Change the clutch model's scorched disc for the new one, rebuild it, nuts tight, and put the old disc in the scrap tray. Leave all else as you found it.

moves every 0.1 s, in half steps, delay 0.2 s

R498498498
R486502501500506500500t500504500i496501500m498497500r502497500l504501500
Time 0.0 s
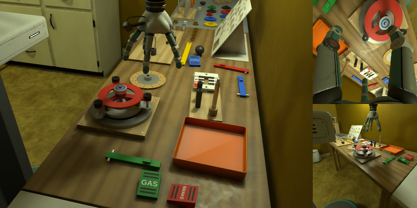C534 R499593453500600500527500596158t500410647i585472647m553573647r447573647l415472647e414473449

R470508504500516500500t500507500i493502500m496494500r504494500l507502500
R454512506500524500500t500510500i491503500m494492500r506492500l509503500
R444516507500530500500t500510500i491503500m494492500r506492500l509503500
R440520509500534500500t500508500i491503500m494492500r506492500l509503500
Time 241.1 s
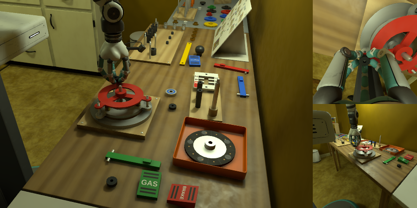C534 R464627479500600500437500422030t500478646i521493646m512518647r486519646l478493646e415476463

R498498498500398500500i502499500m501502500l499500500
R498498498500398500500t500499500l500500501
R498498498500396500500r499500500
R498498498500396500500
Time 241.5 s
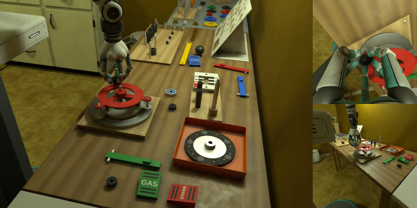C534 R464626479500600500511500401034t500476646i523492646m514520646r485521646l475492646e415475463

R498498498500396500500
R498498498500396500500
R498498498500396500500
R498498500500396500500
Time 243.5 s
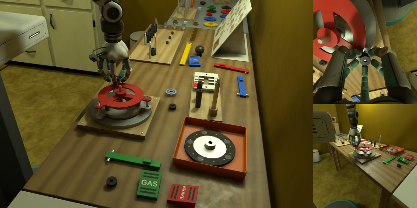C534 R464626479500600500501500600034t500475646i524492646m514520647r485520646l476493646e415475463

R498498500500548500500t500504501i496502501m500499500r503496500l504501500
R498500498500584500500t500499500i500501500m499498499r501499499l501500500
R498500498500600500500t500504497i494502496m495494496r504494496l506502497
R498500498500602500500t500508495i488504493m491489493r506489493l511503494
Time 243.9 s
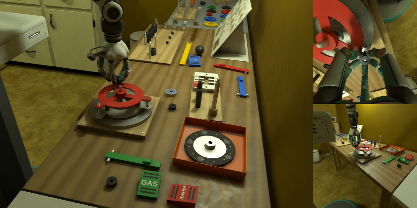C534 R464626479500600500528500596027t500478647i520493647m513517647r488517647l480494647e415476463

R498498498500602500500t500510495i486506492m490488492r508487492l513504493
R498496498500604500500m491489493
R498496498500604500500r507488493
R498496498500604498500
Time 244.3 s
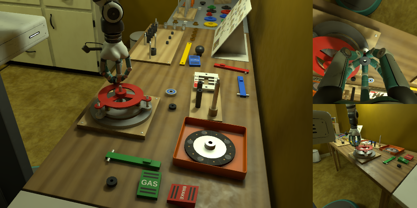C534 R464627479500600500587500549024t500480646i519493646m512515646r489516646l482494646e415476463

R498496498500604498500l512503493
R498496498500602500500
R498496498502602500500
R498496500502604500500
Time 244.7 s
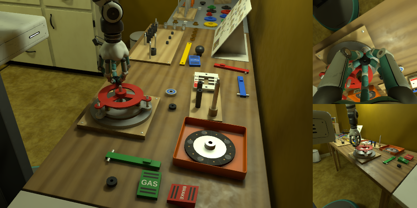C534 R464627479500600500596500472024t500480646i519493646m512515646r488516646l482494646e415476463

R500496500500604500500
R500496498500596500500
R498496498500558498500
R498496498500520498500
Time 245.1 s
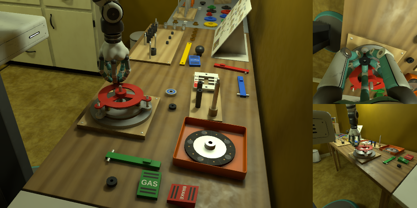C534 R464627479500600500549500413024t500480646i518493646m511515646r488516646l481494646e415476463

R498496500500504500500
Rt500506497i492506495m495494496r504491495l508502496
hold
Rt500505498i494504496m496495497r504493496l507502497
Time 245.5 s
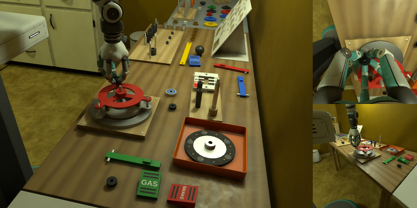C534 R464627479500600500532500405024t500479646i519493646m511516646r488516646l481494646e415476463

Rt500502499i498501499m499498499r502497499l503501499
R498494498t500499500i500499500m500499500r501500500l500500499
Ri500499500m501500500r500500499l500500499
Rt500499500i501500500r500500499l500500499
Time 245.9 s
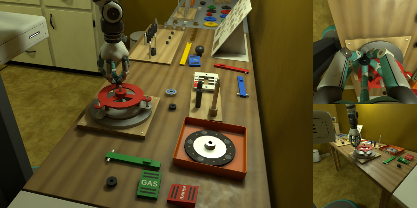C534 R464627479500600500533500405026t500479646i519493646m511517646r487517646l481494646e415476463

Ri501500500m501501500r500501500l499500500
R498494498t500497500i503499500m502502500r499502500l498499500
R498482498t500493500i507498500m505506500r496506500l493498500
R498470498500498500500t500491500i510498500m506509500r494508500l491497500
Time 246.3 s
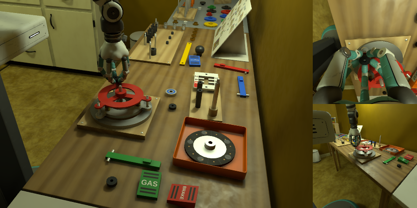C534 R464626479500600500533500405029t500477646i521492646m513518646r486518646l479493646e415475463

R506464496500486500500m505507500
R516464495500472500500
R528472492500466500500m502502500l497499500
R536480490500466500500l498500500
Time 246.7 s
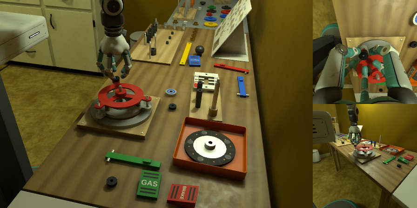C534 R467618478500600500546500411048t500468646i530490646m518526646r481526646l470490646e411472461

R539486488500466500500
R543490486500464500500
R547492485500464500500
R547494487500464500500
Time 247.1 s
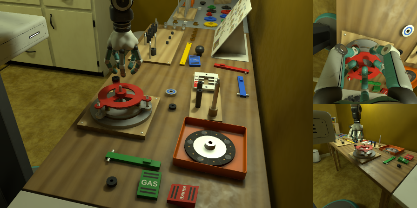C534 R475616476500600500565500424049t500468646i531490646m519527646r480526646l468490646e413474459

R549496487500464500500
R551498485500466498500
R551498485500466498500
R551498485500464500500
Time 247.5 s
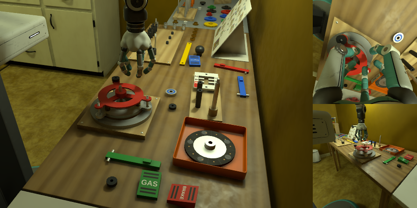C534 R487615473500600500583500445049t500468646i531490646m519527646r480526646l468490646e419478458

R551498485500464500500
R549498485500464498500
R547500485500464498500
R545504488500466500500
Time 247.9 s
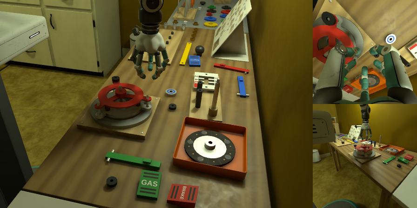C534 R499615470500600500595500470049t500468646i531490646m519527646r480526646l468490646e425483457

R546506490500466500500
R541510488500464498500
R535514488500464498500
R532516490500466500500
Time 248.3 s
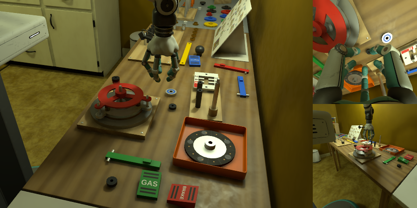C534 R510618467500600500600500501049t500468646i531490646m519527646r480526646l468490646e431489456

R528520492500466500500
R524526493500464498500
R520532493500464498500
R514540495500466498500
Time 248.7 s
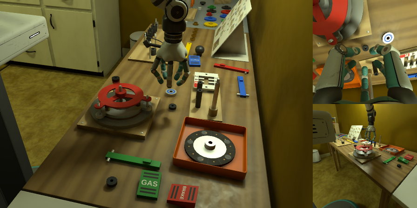C534 R516623466500600500597500524049t500468646i531490646m519527646r480526646l468490646e437496456

R506552498500472498500
R502560498500482500500
R498556498500492500500
R498544498
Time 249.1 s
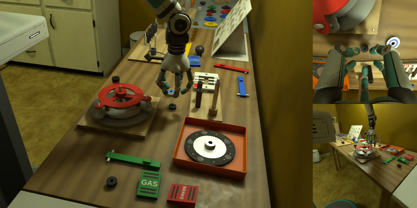C534 R518634466500600500590500544049t500468646i531490646m519527646r480526646l468490646e442504456

R498522498
hold
hold
hold
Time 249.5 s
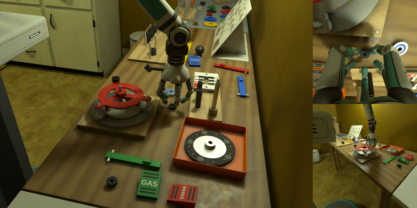C534 R518640465500600500589500545049t500468646i531490646m519527646r480526646l468490646e444508456

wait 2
R496514500t500502500i498501500m498498500r502498500l502500500
R496532498500498500500t500504500i496501500m497496500r503497500l503501500
R496536498r503497500
R498530498t500503500i497501500m498497500r502497500l503501500
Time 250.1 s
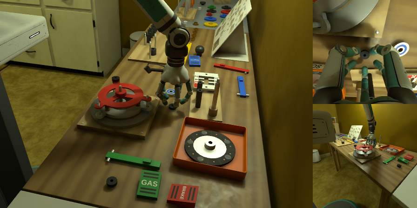C534 R518644465500600500589500545045t500470646i529491646m518525646r482525646l470490646e445510457

R498516500l503501500
Ri498501500m498498499r502498499
Rt500505498i493502497m495494497r505494497l507502497
Rt500509496i488504494m492489494r508489494l511503495
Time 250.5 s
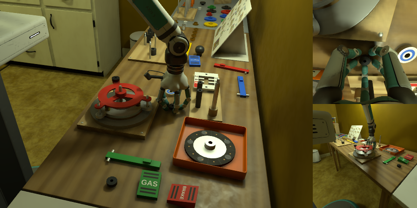C534 R518649466500600500589500546039t500473646i526491646m516522646r484522646l473492646e446513457

Rt500499501i501500501m501501501r499501501l499499501
Rt500497502i503499502m502502502r498502502l497499502
R498496498t500495503i507498504m504506504r495506504l495499504
Rt500498501i504499502m503503502r497503502l498500502
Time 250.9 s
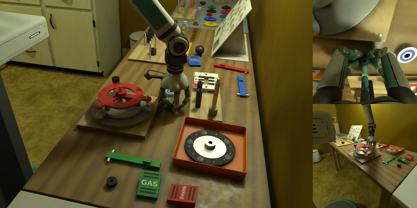C534 R518648466500600500589500546033t500474646i523493645m514519645r486519645l476492645e446513457

Ri502499501m502502501
Rr500501500
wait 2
Rt500504500i496501500m497497500r503496500l505501500
Rt500505500i495502500m496495500r503495500l506502500
Rt500505500i495502500r503495500l506502500
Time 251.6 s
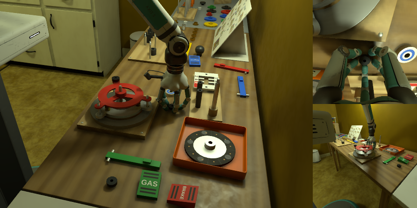C534 R518648465500600500589500546037t500474647i525492647m516521647r485521647l475492647e446513457

Rt500505500i494502500m496495500r503495500l506502500
R498498498t500502499i496501498m497496498r503497498l505501498
R498498498t500506496i491503495m494492494r505493495l510503494
Rt500510495i487504492m491487491r508489492l515505491
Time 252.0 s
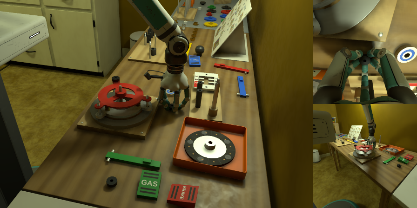C534 R518648465500600500589500546026t500479647i520493647m513517648r488516647l480493648e446513457

Rt500510495i486505492r508489493l515505491
R498488498
R498472498i487504493m491488492
R498450498
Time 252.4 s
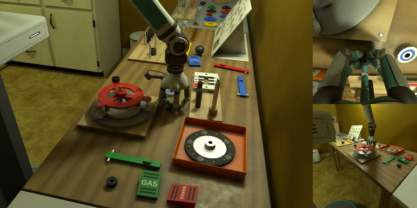C534 R518648465500600500589500546023t500480646i519494646m512516646r489515646l481494646e446513457

R498430500
R498426500502496500500
R496434498500486500500
R494448496500476500500
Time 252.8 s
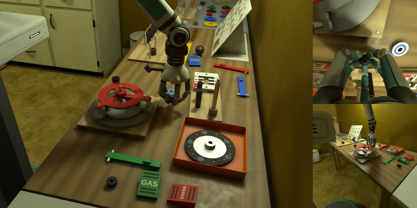C534 R518636465500600500589500546023t500480646i519494646m512516646r489515646l481493646e442504456

R492458494500468500500
R490466493500466500500
R485472491500466500500
R483474489500466500500
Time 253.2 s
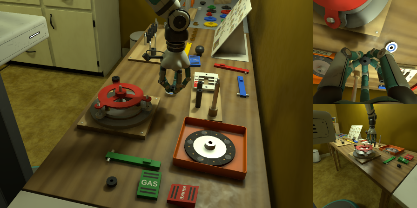C534 R517625465500600500576500565023t500480646i519494646m512516646r489515646l481493646e438497455

R481476487500464500500
R479480487500464500500i486503493r507490494l514506492
R477482485500466500500
R475484485500466500500
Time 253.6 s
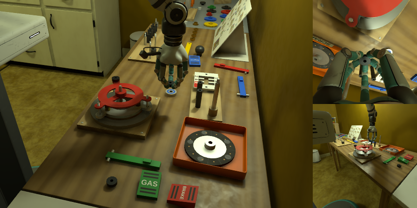C534 R513621462500600500558500581023t500480646i519494646m512516646r489515646l481494646e434492454

R473486483500466500500
R471488482500466500500
R471488480500464500500
R469492480500464500500
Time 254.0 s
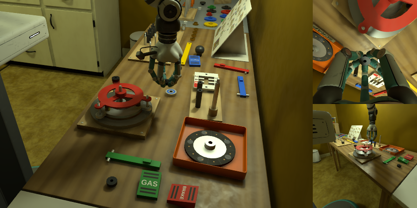C534 R508618459501600500535500594023t500480646i519494646m512516646r489515646l481494646e431488452

R467494480500466500500
R465496478498466500500
R465496476498466500500
R465496478500466502500
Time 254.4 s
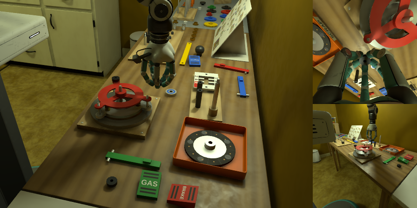C534 R501617454501600500505500600023t500480646i519494646m512516646r489515646l481494646e427483450

R467498480500468502500
R475498483500478500500
Rr506490494
R496498498500498500500
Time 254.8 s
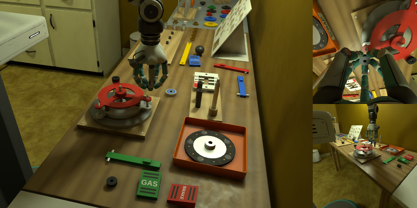C534 R495617450500600500483500599023t500480646i519494646m512516646r489515646l481494646e424480448

hold
hold
R498514498
R498530498
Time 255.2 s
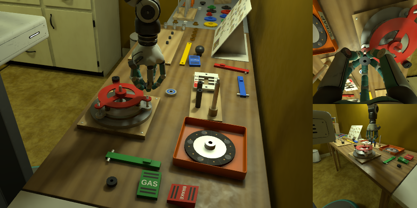C534 R494617450500600500481500598023t500480646i519494646m512516646r489515646l481494646e423480448

R498532500
R498526500
R498520498
R498516498
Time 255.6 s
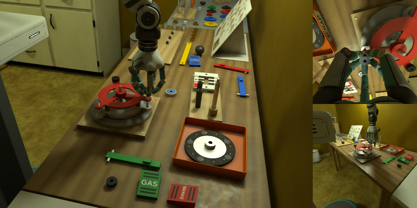C534 R494623450500600500481500598023t500480646i519494646m512516646r489515646l481494646e427484448

hold
R498500498
hold
hold
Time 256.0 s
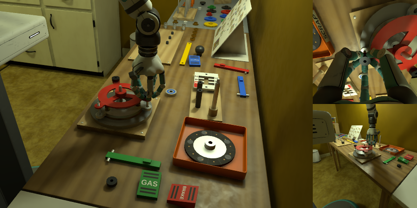C534 R494626450500600500481500598023t500480646i519494646m512516646r489515646l481494646e428485448

R498500498500516498500
R498500498500538498500
R498500498502566500500i486504492r505490495
R498500498502590500500
R498500498500602500500
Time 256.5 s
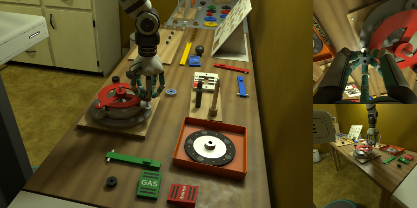C534 R494626450501600500501500600024t500480646i519494646m512516646r489515646l481494646e428485448

R498500498500604500500
R498500498500604500500
R498500498500604500500
R498500498502604500500
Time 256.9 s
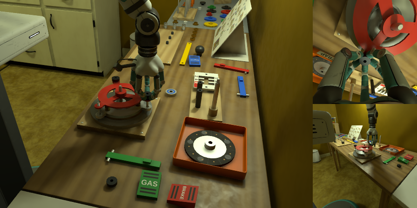C534 R494626450500600500570500572024t500480646i519494646m512516646r489515646l481494646e428485448

R498500498502604500500i487504493m490488492
R498500500500604500500
R498500500500604500500
R498500500500604500500
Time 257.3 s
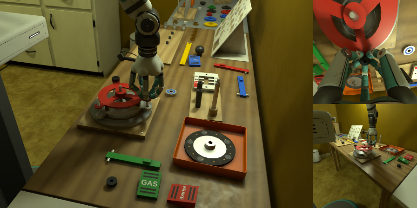C534 R494626450500600500600500501024t500480646i519494646m512516646r489515646l481494646e428485448

R498500498500604500500
R498500498502602500500
R498500500502604498500
R498500500500604500500
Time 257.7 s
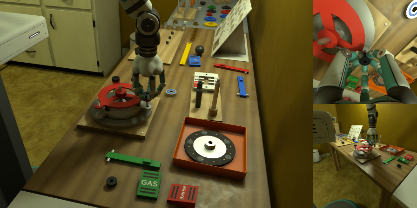C534 R494626450500600500565500424024t500480646i519494646m512516646r489515646l481494646e428485448

R498500500500604500500
R498500500500604500500
R498500500500604500500
R498500498500604500500
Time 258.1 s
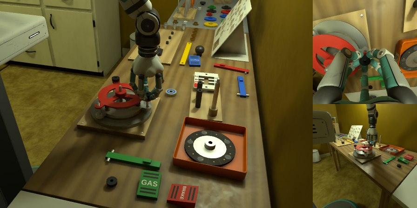C534 R494626450500600500502500400024t500480646i519494646m512516646r489515646l481494646e428485448

R498500498500604498500
R498500500500604498500
R498500500500604500500
R498500498502598500500
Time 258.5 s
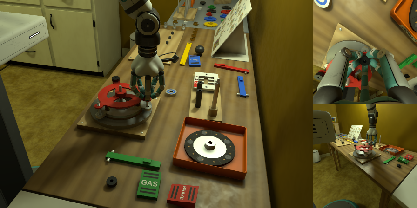C534 R494626450500600500431500428024t500480646i519494646m512516646r489515646l481494646e428485448

R498500498500564500500
R498500498500524500500
hold
hold
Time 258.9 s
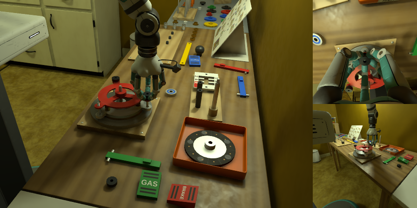C534 R494626450500600500403500478024t500480646i519494646m512516646r489515646l481494646e428485448

Rt500505497i493502496m494493495r503495497l508503496
R498500498500498500500t500501500i499500500m499499500r500499500l501500500
R498500498500496500500t500499500i501500500m500501500r500501500l499500500
R498500498500486500500
R498502498500452498500t500499500i501500500m501500500r500501500
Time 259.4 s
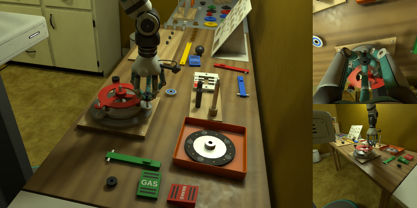C534 R494626450500600500403500476026t500479646i520494646m512518647r488516646l480494647e428485448

R498500498500416498500t500499500i501499500m501500500r499501500l499500500
R498498498500398500500t500497500i503498500m502502500r498502500l497499500
R498496498500396500500r499502499
R496496498500396500500
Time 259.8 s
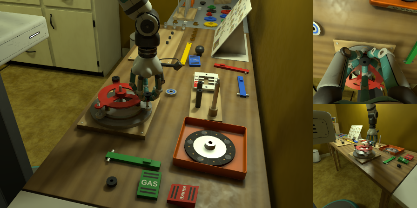C534 R494626450500600500423500436029t500478646i521494646m513518647r486518647l479493647e429485448

R496496498500396500500t500499500m501502500r499502500
R498498500500396500500t500499501l499499500
R498498500500396500500t500498501i501500501m501501500
R498498498500396500500
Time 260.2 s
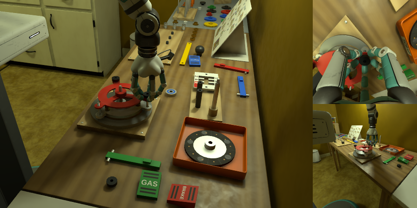C534 R494626450500600500492500400034t500475646i524492646m515520647r485520646l476492647e428485448

R498498498500398500500r500501501
R498498498500398500500
R498498498500396500500r500501500
R498498498500396500500
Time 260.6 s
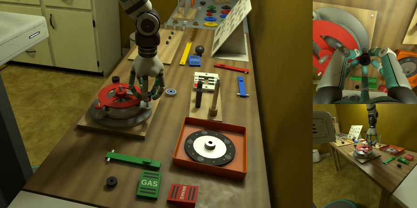C534 R494626450500600500565500424036t500474647i525492647m515521647r485521647l475492647e428485448

R498496498502396500500
R498496500502396500500
R498498500500396498500
R498498498500396498500
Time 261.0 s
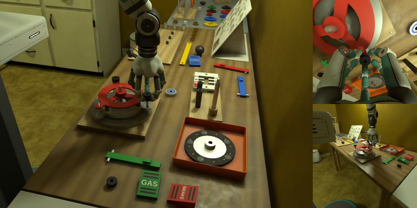C534 R494626450500600500600500493036t500474647i525492647m515521647r485521646l475492647e428485448

R498498498500396500500
R498498498498396500500
R496498498498396500500
R496498500500398500500
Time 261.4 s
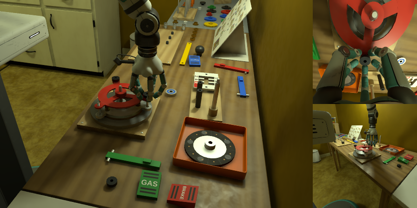C534 R494626450500600500575500567036t500474647i525492647m515521647r485521646l475492647e428485448

R498498500500398500500
R498498498500396500500
R498496498500396500500
R498496498500396500500
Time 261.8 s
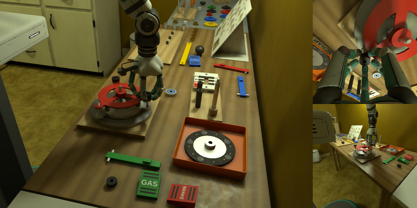C534 R494626450500600500505500600036t500474647i525492647m515521647r485521646l475492647e428485448

R498498498500396500500
R498498500500396500500
R498498500500396498500
R498498498500398498500
